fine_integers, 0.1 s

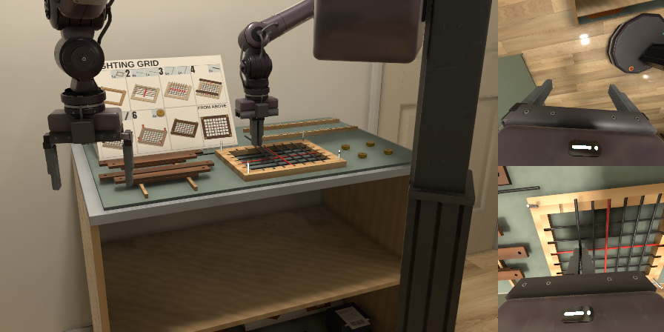R 375 -288 70, 0 0 -100, -73 -68 0, 4. L 450 329 162, 0 0 -100, -88 -47 0, 110. Base. Camera -87 990 463, 34 -88 -32, -94 -35 0
37498,-28825,7049,-28781,12580,20,379,44952,32889,16160,26887,-16233,-34,11000,0,0,0

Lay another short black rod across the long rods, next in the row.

37321,-28606,5591,-28742,12552,207,0,44964,32892,16150,26888,-16234,-34,11000,-1,25,-3
